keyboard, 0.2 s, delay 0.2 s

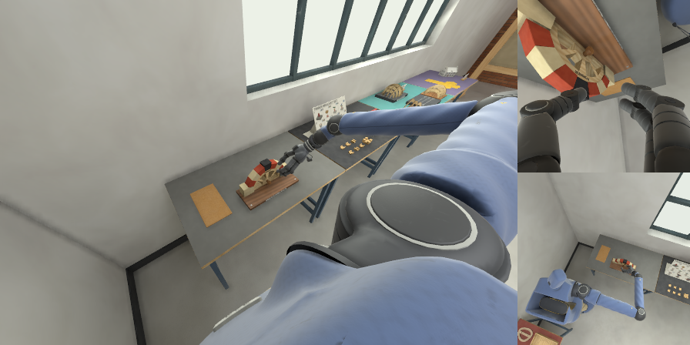R 122 669 697, -68 73 -3, -4 -8 -100, 57, tips 0 -41 177, 15 39 178, -15 39 178. Base. Head -40 45. Camera 875, 0 72 70, 100 0 0

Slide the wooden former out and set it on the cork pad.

> d7 f19 s12 e7 j2
